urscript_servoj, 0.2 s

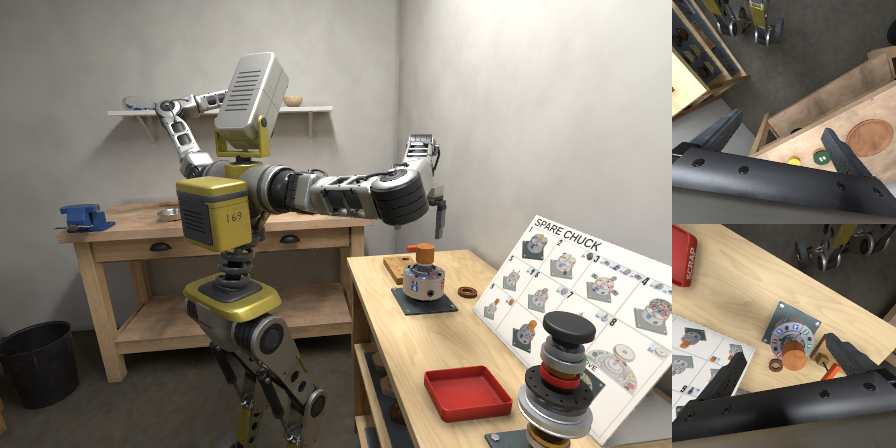R joints 71 107 -52 127 106 -102 28, 251 -420 234, 0 0 -100, 9 100 0, 110. L joints -4 131 31 100 136 -102 29, 331 316 410, 0 0 -100, 0 100 0, 110. Torso joints 429. Base. Camera -552 -799 509, 74 60 -28, 62 -78 -3
servoj([1.2308, 1.8749, -0.9097, 2.2098, 1.8555, -1.7754, 0.4854]) # right
rq_move(0) # right
servoj([-0.0687, 2.2906, 0.5490, 1.7539, 2.3796, -1.7800, 0.5088]) # left
rq_move(0) # left
set_torso([0.429])
set_base([0.000, 0.000, 0.0000])

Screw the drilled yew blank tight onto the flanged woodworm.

servoj([1.2445, 1.9104, -0.9159, 2.2310, 1.8727, -1.7744, 0.3233]) # right
set_base([0.000, 0.000, 0.0004])
